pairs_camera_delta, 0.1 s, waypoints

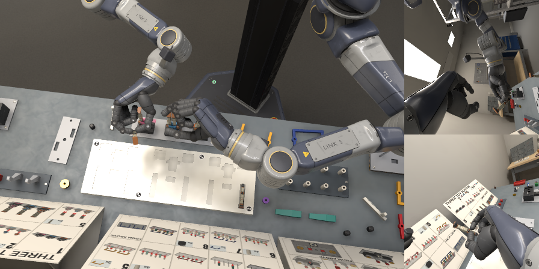R -159 2 828, 8 100 6, -98 8 -16, 0, tips 18 36 106, 19 55 108, 7 44 66, -10 42 59, -21 41 53. L -68 -26 738, -94 12 32, 17 98 13, 12, tips 15 -28 124, 15 -66 125, 6 -44 74, -10 -40 66, -21 -39 60. Base. Camera 1006, 2 -35 -93

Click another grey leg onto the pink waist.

R: position x=+15 y=-8 z=-12 rotation rx=-8.1 ry=-1.1 rz=-3.5 grip=+1 thumb thumb_x=+0 thumb_y=+4 thumb_z=-2 index index_x=+0 index_y=-3 index_z=-1 middle middle_x=+0 middle_y=+0 middle_z=+0 ring ring_x=+0 ring_y=+0 ring_z=+0 little little_x=+0 little_y=+1 little_z=-1 | L: position x=-10 y=+7 z=+18 rotation rx=+1.1 ry=+4.5 rz=+1.0 grip=+1 thumb thumb_x=+0 thumb_y=+0 thumb_z=+0 index index_x=+0 index_y=+0 index_z=+0 middle middle_x=+1 middle_y=+0 middle_z=-1 ring ring_x=+0 ring_y=+0 ring_z=+0 little little_x=+1 little_y=+0 little_z=-1 | base forward=+0 left=+1 turn_left=+0.0
